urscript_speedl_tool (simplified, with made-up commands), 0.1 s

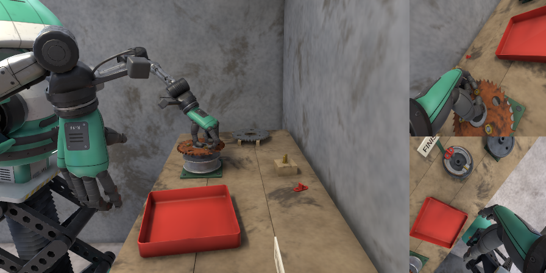R -168 203 454, 6 67 74, -6 74 -66, 96, tips 15 -12 123, 21 106 124, 4 106 125, -13 107 122, -28 104 102. L -20 340 876, 1 100 1, -83 0 56, 10, tips 17 -30 106, 18 -65 108, 7 -44 74, -10 -41 65, -21 -39 59. Base. Camera 1249, -2 32 95, 100 7 0

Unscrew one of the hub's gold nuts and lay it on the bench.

right: speedl(in_tool([0.000, 0.000, 0.000, 0.00, 0.00, 0.00]), a=5)
right: rq_move(0)
right: set_thumb([0.000, 0.000, 0.000])
right: set_index([0.000, 0.000, 0.000])
right: set_middle([0.000, 0.000, 0.000])
right: set_ring([0.000, 0.000, 0.000])
right: set_little([0.000, 0.000, 0.000])
left: speedl(in_tool([0.007, -0.007, -0.005, -0.02, 0.02, 1.42]), a=5)
left: rq_move(228)
left: set_thumb([0.000, 0.000, 0.000])
left: set_index([0.000, 0.000, 0.000])
left: set_middle([0.000, 0.000, 0.000])
left: set_ring([0.000, 0.000, 0.000])
left: set_little([0.000, 0.000, 0.000])
set_base([0.000, 0.000, 0.00])
